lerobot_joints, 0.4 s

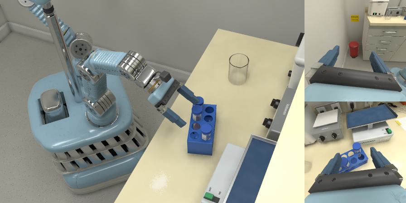R joints 59 -4 2 48 5 65 162, 298 -706 1065, 56 -60 -57, -73 -69 0, 89. L joints -10 -39 -18 114 33 58 102, 336 281 973, 72 -64 -27, -69 -70 -18, 94. Torso joints 252. Camera 26 -1467 2042, 14 65 -75, 95 -31 -9
{"right_j1.pos": 59.4, "right_j2.pos": -3.9, "right_j3.pos": 1.6, "right_j4.pos": 48.1, "right_j5.pos": 4.7, "right_j6.pos": 65.0, "right_j7.pos": 162.2, "right_grip.pos": 95, "left_j1.pos": -10.1, "left_j2.pos": -38.6, "left_j3.pos": -18.4, "left_j4.pos": 113.8, "left_j5.pos": 32.6, "left_j6.pos": 58.0, "left_j7.pos": 101.6, "left_grip.pos": 100, "t1.pos": 252.1}

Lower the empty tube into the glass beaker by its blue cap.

{"right_j1.pos": 59.2, "right_j2.pos": -1.8, "right_j3.pos": 0.5, "right_j4.pos": 52.5, "right_j5.pos": 7.5, "right_j6.pos": 55.0, "right_j7.pos": 159.6, "right_grip.pos": 84, "left_j1.pos": -10.1, "left_j2.pos": -38.6, "left_j3.pos": -18.4, "left_j4.pos": 113.8, "left_j5.pos": 32.6, "left_j6.pos": 58.0, "left_j7.pos": 101.6, "left_grip.pos": 100, "t1.pos": 252.1}
